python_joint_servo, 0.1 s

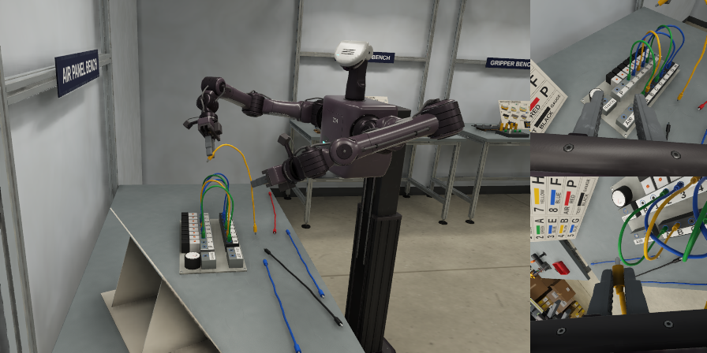R joints 91 36 -71 79 -77 23 -10, 578 -47 338, 5 66 -75, -48 -64 -60, 12. L joints 13 113 -27 111 -4 47 -96, 499 310 346, 44 -76 -47, -87 -50 0, 33. Torso joints 772. Base. Camera 860 1475 742, -29 -91 -30, -96 29 5
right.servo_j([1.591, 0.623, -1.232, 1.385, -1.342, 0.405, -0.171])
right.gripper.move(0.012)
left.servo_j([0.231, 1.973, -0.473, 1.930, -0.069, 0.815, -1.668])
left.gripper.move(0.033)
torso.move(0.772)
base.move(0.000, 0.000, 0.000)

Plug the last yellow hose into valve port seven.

right.servo_j([1.592, 0.620, -1.232, 1.385, -1.343, 0.405, -0.169])
right.gripper.move(0.000)
left.servo_j([0.232, 1.972, -0.476, 1.928, -0.067, 0.817, -1.668])
base.move(-0.002, -0.008, -0.080)
